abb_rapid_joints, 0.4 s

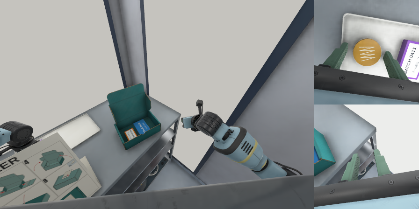R joints 32 36 -36 122 17 -79 41, 484 -204 120, 70 8 -70, 12 -99 0, 32. L joints 96 71 -122 84 82 -69 146, 365 574 23, -16 22 -96, 78 62 1, 77. Torso joints 517. Base. Head -5 42. Camera 96 -7 598, 74 -6 -67, -9 -100 0
T_ROB_R: MoveAbsJ [31.5,36.4,-36.3,122.1,17.1,-79.4,41.1], vmax, fine, tool0;
T_ROB_R: g_MoveTo 32.4;
T_ROB_L: MoveAbsJ [96.1,70.6,-121.7,84.2,82.4,-69.3,146.1], vmax, fine, tool0;
T_ROB_L: g_MoveTo 77.5;
Set_torso [516.8];
Set_base [0.0,0.0,0.0];
Set_head [-4.9,42.0];

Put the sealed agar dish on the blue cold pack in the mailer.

T_ROB_L: MoveAbsJ [95.5,70.3,-121.7,83.9,82.4,-68.7,146.2], vmax, fine, tool0;
Set_base [0.1,0.0,0.0];
